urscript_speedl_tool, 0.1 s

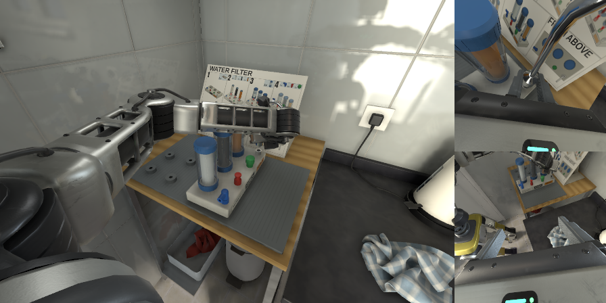R 371 129 51, -58 60 56, 65 -7 76, 110. L 110 342 556, -12 66 75, 99 0 16, 27. Base. Head 41 35. Camera 1306, 0 58 82, 100 0 0

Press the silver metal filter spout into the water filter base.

speedl(in_tool([0.000, 0.000, 0.000, 0.00, 0.00, 0.00]), a=5) # right
rq_move(0) # right
speedl(in_tool([-0.009, 0.001, -0.001, 0.00, 0.00, 0.00]), a=5) # left
rq_move(254) # left
set_base([0.000, 0.000, 0.00])
set_head([0.00, 0.00])
